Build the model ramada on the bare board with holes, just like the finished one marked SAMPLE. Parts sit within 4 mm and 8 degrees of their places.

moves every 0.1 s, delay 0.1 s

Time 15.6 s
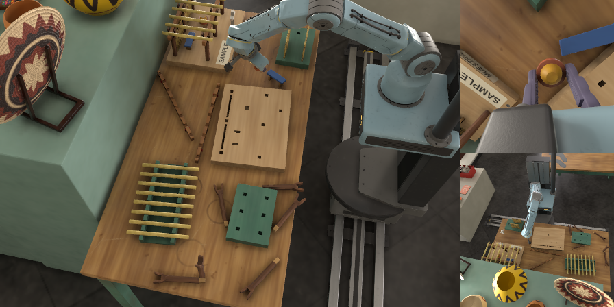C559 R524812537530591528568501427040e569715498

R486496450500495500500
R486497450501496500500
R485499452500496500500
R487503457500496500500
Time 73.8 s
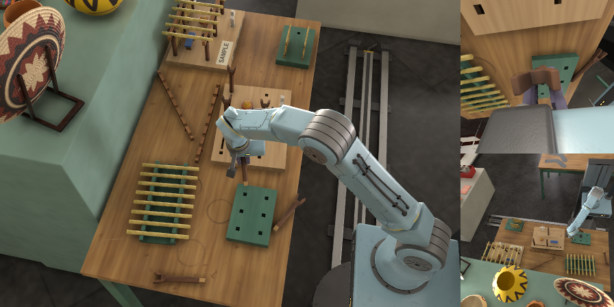C559 R512799426510599506599490498015e554700380

R522492530531504503500
R520496527527504503500
R514503519519502502500
R508508511512501501500
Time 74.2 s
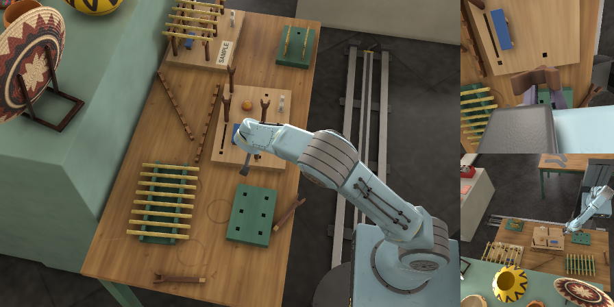C559 R522796440507588548599498488015e551698363

R503507505
hold
hold
hold
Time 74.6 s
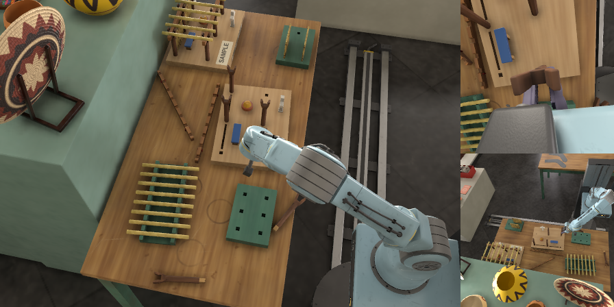C559 R524798443507582556599500487015e546702359

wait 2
R500504500
R500508500
R500509500
R500508500
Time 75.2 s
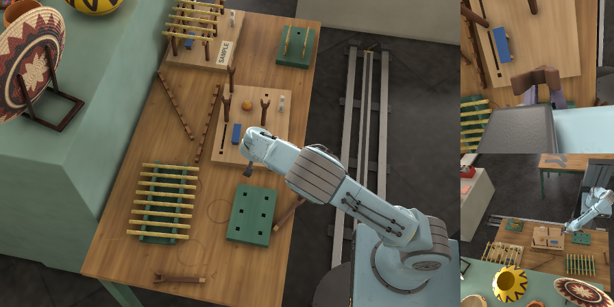C559 R524800443507582556599500487015e546703359

R500506500
hold
R500501499
hold
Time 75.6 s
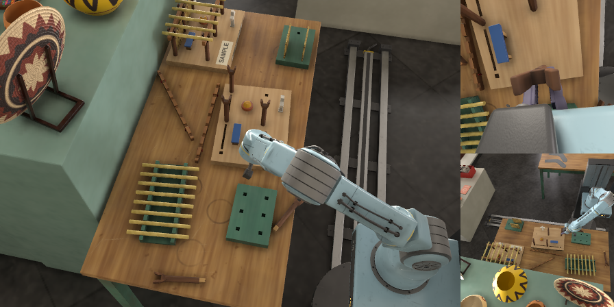C559 R524803443507582556599500487015e544705359

R500500500
hold
R500500500500500501500
R500503500
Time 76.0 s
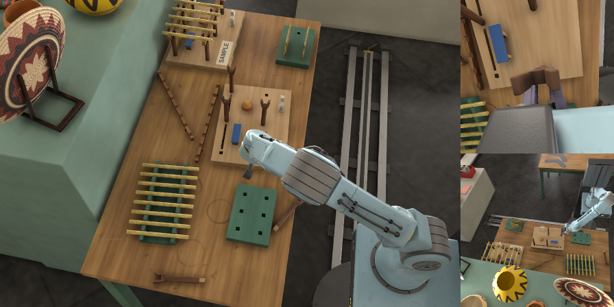C559 R524803442507582556599500487015e544705359

R500506500
R500507500
R500506500
R500504500
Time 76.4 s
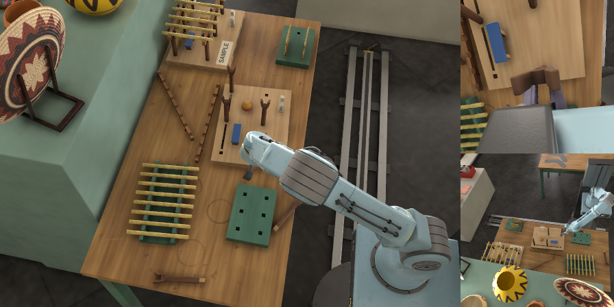C559 R524805442506582557599501487015e543706360

hold
hold
R500501500500500500511
hold
